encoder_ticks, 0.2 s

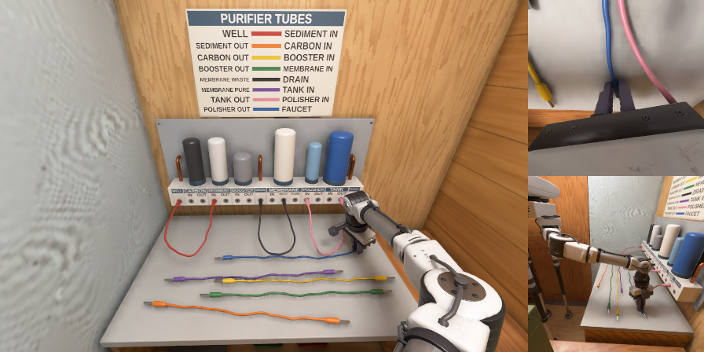R joints 58 93 -103 66 83 -76 76, 839 -337 14, 11 -24 -96, 92 40 0, 12. Torso joints 657. Base. Head 0 28. Camera 260 0 617, 88 0 -47, 0 -100 0
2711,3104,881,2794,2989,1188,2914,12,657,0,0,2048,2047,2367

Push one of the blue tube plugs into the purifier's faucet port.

2717,3120,899,2803,2997,1170,2911,0,657,0,0,2048,2049,2368
